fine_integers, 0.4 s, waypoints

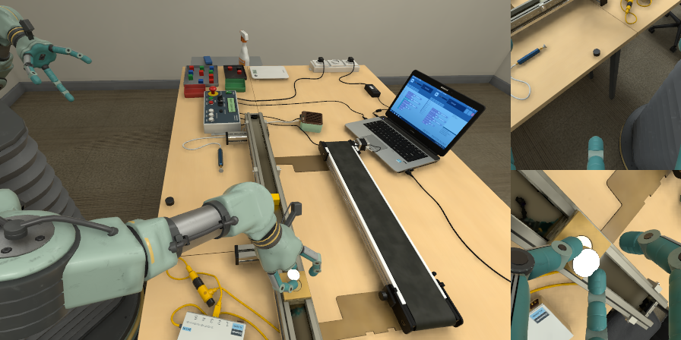R 390 -744 892, 26 -40 -88, -48 -84 24, 34, tips 0 -22 147, 28 16 147, -18 12 147. L 367 49 1081, 9 -87 -48, -87 -30 38, 142, tips 0 82 147, 71 -41 147, -71 -41 147. Camera 105 -823 1448, 59 42 -69, 61 -79 4
38952,-74423,89209,26750,-6329,5132,3450,0,-2225,14727,2777,1588,14655,-1803,1172,14698,36727,4874,108135,18874,-10472,7388,14210,0,8202,14656,7111,-4104,14652,-7111,-4103,14652

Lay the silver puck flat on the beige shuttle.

38796,-74676,87810,26739,-6326,5141,1960,0,-1363,14404,2841,1638,14660,-914,-57,14115,36724,4898,108136,18864,-10472,7396,14210,0,8202,14656,7111,-4104,14652,-7111,-4103,14652
